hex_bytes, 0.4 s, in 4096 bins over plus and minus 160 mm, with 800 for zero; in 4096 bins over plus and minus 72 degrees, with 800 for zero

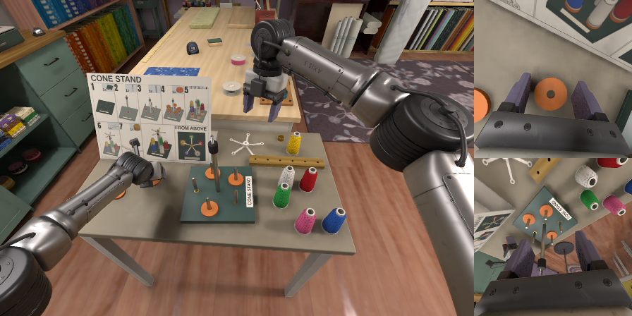R 64 327 480, -8 99 -12, 83 0 -56, 66. L -301 584 461, -10 85 52, 98 0 19, 66. Base. Head -20 47. Camera 606, 0 73 68, 100 0 0

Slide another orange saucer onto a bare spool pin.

8008008008008008004C78037F88048027F280382E800800800800800
